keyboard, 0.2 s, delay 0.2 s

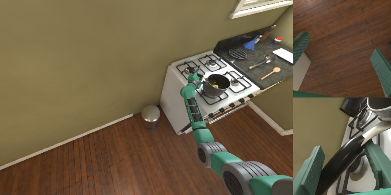R 429 576 583, 62 3 79, 56 68 -47, 61. L -383 619 -265, -1 100 2, 24 -1 97, 104. Base. Head -37 58. Camera 1602, 0 85 52, 100 0 0

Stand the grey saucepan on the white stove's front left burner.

R> x4
